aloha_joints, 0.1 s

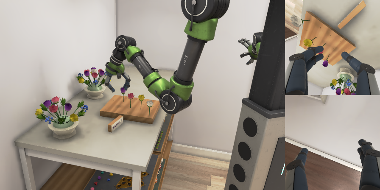R joints 17 -6 138 -13 -92 -19, 537 -380 1162, 94 -25 -22, 29 31 90, 126, tips 0 -75 146, 12 74 147, -12 74 147. L joints 28 6 121 -18 -102 -126, 461 420 1028, 19 -22 -96, 9 97 -20, 46, tips 0 32 146, 12 -31 146, -12 -31 146. Torso joints 708. Base. Camera -649 676 1471, 87 -30 -39, -31 -95 3
[0.495, 0.110, 2.106, -0.318, -1.773, -2.198, 0.36, 0.000, 0.032, 0.146, 0.012, -0.031, 0.146, -0.012, -0.031, 0.146, 0.299, -0.106, 2.414, -0.220, -1.610, -0.338, 1.00, 0.000, -0.075, 0.146, 0.012, 0.074, 0.147, -0.012, 0.074, 0.147, 0.708, 0.000, 0.000, 0.000]

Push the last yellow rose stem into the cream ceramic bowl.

[0.358, -0.005, 2.175, -0.348, -1.715, -2.030, 0.37, 0.000, 0.031, 0.146, 0.012, -0.031, 0.146, -0.012, -0.031, 0.146, 0.299, -0.106, 2.414, -0.219, -1.610, -0.339, 1.00, 0.000, -0.075, 0.146, 0.012, 0.074, 0.147, -0.012, 0.074, 0.147, 0.708, 0.000, 0.000, 0.000]
